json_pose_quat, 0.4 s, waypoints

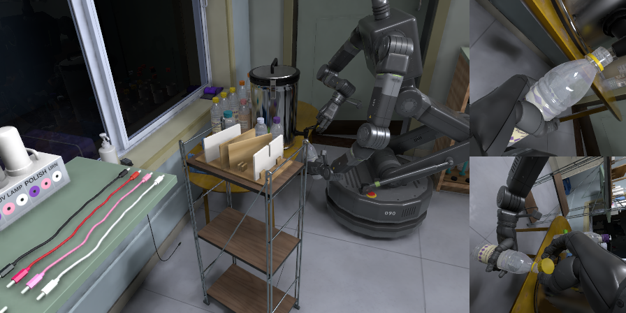R 327 38 538, 48 -15 -86, 30 95 0, 24, tips 15 27 124, 24 65 125, 6 67 126, -10 43 56, -22 42 51. L 348 19 353, -17 -98 -11, -93 12 34, 27, tips 17 -22 124, 24 -74 128, 5 -54 117, -13 -56 118, -28 -91 108. Base. Camera 519 1562 1278, 14 -85 -51, -99 -12 -6
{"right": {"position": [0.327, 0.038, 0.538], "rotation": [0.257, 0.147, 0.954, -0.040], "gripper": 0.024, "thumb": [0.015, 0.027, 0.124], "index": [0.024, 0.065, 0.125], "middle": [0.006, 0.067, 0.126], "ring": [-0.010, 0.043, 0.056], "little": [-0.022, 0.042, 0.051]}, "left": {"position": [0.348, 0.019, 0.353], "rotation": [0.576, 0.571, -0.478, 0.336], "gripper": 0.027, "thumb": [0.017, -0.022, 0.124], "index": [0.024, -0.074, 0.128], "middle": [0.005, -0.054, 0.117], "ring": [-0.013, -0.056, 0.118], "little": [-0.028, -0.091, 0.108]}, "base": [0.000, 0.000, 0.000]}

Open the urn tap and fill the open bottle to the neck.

{"right": {"gripper": 0.008, "thumb": [0.016, 0.042, 0.120], "index": [0.023, 0.059, 0.123], "middle": [0.006, 0.058, 0.123], "ring": [-0.011, 0.043, 0.056], "little": [-0.021, 0.041, 0.052]}, "left": {"rotation": [0.575, 0.573, -0.479, 0.335], "gripper": 0.011, "thumb": [0.017, -0.030, 0.124], "index": [0.024, -0.070, 0.127], "middle": [0.004, -0.050, 0.114], "ring": [-0.013, -0.052, 0.117], "little": [-0.027, -0.092, 0.108]}, "base": [0.000, 0.000, -0.001]}
